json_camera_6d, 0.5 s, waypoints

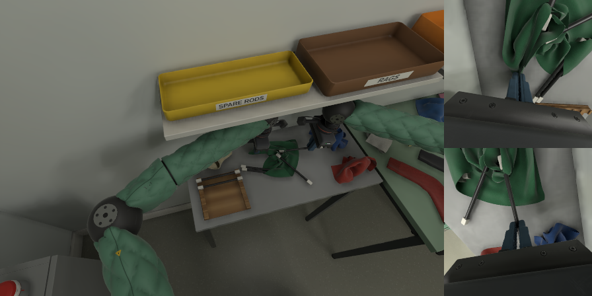R 347 -6 812, -4 53 84, -4 -85 53, 7. L 139 7 836, 2 53 85, 9 85 -53, 2. Base. Camera 748, -3 -52 -85
{"right": {"position": [0.347, -0.006, 0.812], "rotation": [-0.999, 0.014, -0.050, -0.038, -0.845, 0.533], "gripper": 0.007}, "left": {"position": [0.139, 0.007, 0.836], "rotation": [0.996, -0.089, 0.026, 0.089, 0.845, -0.527], "gripper": 0.002}, "base": [0.000, 0.000, 0.000]}

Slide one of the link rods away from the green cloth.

{"right": {"position": [0.348, -0.006, 0.812], "rotation": [-0.999, 0.016, -0.045, -0.038, -0.845, 0.533], "gripper": 0.007}, "left": {"position": [0.129, 0.007, 0.836], "rotation": [0.996, -0.088, 0.029, 0.090, 0.845, -0.527], "gripper": 0.001}, "base": [0.000, 0.000, 0.000]}
